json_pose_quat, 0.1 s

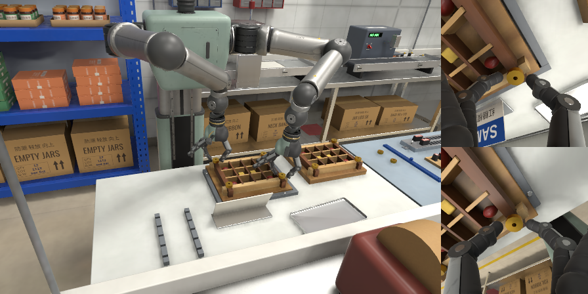R 260 72 80, 1 0 -100, -54 -84 -1, 32, tips 0 -26 145, 23 103 129, 0 24 146, -23 102 129. L 422 283 79, -2 -5 -100, 62 78 -5, 32, tips 0 26 145, 23 -101 131, 0 -24 146, -23 -102 129. Base. Camera 1214 -246 713, -82 29 -50, 31 95 4
{"right": {"position": [0.260, 0.072, 0.080], "rotation": [0.003, -0.960, 0.279, -0.003], "gripper": 0.032, "thumb": [0.000, -0.026, 0.145], "index": [0.023, 0.103, 0.129], "middle": [0.000, 0.024, 0.146], "ring": [-0.023, 0.102, 0.129]}, "left": {"position": [0.422, 0.283, 0.079], "rotation": [0.001, -0.328, -0.945, 0.025], "gripper": 0.032, "thumb": [0.000, 0.026, 0.145], "index": [0.023, -0.101, 0.131], "middle": [0.000, -0.024, 0.146], "ring": [-0.023, -0.102, 0.129]}, "base": [0.000, 0.000, 0.000]}

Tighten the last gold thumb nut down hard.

{"right": {"position": [0.260, 0.071, 0.079], "rotation": [0.003, -0.999, 0.034, -0.002]}, "left": {"rotation": [0.004, -0.085, -0.996, 0.021], "index": [0.023, -0.103, 0.129], "ring": [-0.023, -0.102, 0.130]}}
